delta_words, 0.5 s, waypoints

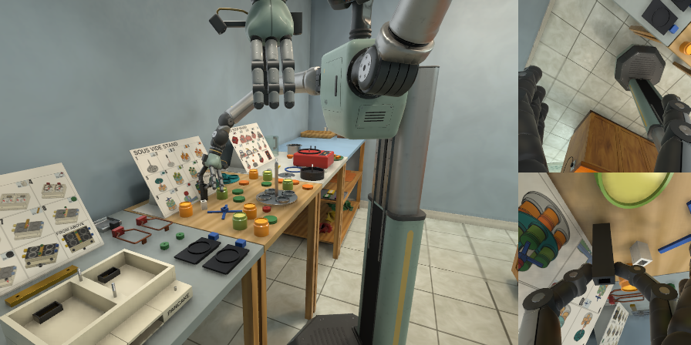R -254 387 1188, -31 87 -37, 77 0 -64, 17, tips 0 -19 144, 23 91 138, 0 16 146, -23 91 138. L 19 5 504, 0 100 0, -4 0 100, 126, tips 0 76 145, 23 -74 147, 0 -74 147, -23 -74 147. Base. Camera 466, -1 27 96, 100 2 0

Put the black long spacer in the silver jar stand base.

R right 62 up 83 away 3 ccw 21 close 15t500514495i500487507m500479491r500487507 L right 1 tipaway 0 B500500500
